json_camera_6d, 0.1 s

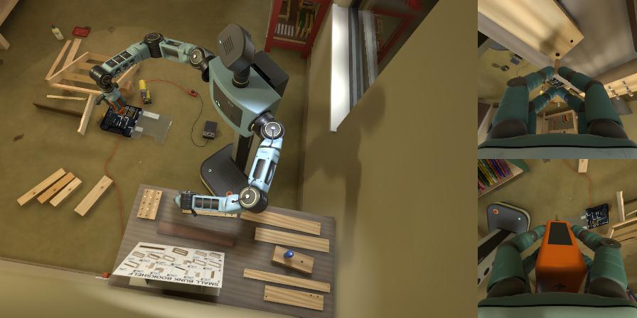R -616 -274 1391, -9 39 92, -85 -51 12, 34, tips 19 -23 130, 19 27 131, -19 24 131, -19 -25 131. L -281 200 1389, -30 9 95, -80 52 -30, 4, tips 18 8 131, 19 -11 131, -19 -6 131, -19 6 131. Base. Camera 1441, 8 -40 -91
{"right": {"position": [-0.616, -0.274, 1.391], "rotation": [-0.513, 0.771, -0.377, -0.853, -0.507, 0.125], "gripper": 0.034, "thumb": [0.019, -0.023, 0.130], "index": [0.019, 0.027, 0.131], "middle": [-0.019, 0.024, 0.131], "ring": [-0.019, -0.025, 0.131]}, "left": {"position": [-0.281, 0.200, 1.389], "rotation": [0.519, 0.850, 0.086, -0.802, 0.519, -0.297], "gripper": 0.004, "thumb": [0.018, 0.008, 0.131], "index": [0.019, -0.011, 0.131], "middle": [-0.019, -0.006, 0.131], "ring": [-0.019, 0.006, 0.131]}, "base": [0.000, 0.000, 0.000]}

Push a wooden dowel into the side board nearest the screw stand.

{"right": {"position": [-0.616, -0.274, 1.390], "rotation": [-0.513, 0.771, -0.377, -0.853, -0.507, 0.124], "gripper": 0.019, "thumb": [0.018, 0.015, 0.110], "index": [0.021, -0.029, 0.079], "middle": [-0.017, -0.031, 0.083], "ring": [-0.017, 0.030, 0.081]}, "left": {"position": [-0.281, 0.201, 1.390], "rotation": [0.524, 0.848, 0.084, -0.803, 0.524, -0.285], "gripper": 0.000, "thumb": [0.018, 0.003, 0.129], "index": [0.019, -0.004, 0.128], "middle": [-0.019, -0.002, 0.129], "ring": [-0.019, 0.002, 0.129]}, "base": [0.000, 0.000, -0.001]}
